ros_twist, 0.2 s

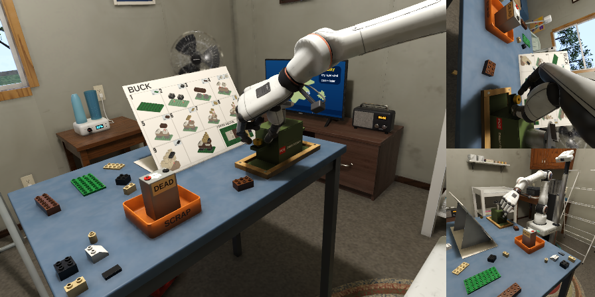R 609 102 99, 36 -36 -86, 70 72 -1, 18, tips 21 39 176, 22 94 178, 9 62 105, -14 57 93, -30 56 85. Base. Camera 70 690 398, 71 -60 -37, -67 -74 -9

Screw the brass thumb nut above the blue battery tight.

twist: {linear: {x: 0.004, y: 0.000, z: -0.001}, angular: {x: -0.01, y: 0.00, z: 0.41}}
gripper: {position: 0.018}
thumb: {thumb_x: 0.000, thumb_y: 0.000, thumb_z: 0.000}
index: {index_x: 0.000, index_y: 0.000, index_z: 0.000}
middle: {middle_x: 0.000, middle_y: 0.000, middle_z: 0.000}
ring: {ring_x: 0.000, ring_y: 0.000, ring_z: 0.000}
little: {little_x: 0.000, little_y: 0.000, little_z: 0.000}
cmd_vel: {linear: {x: 0.000, y: 0.000}, angular: {z: 0.00}}
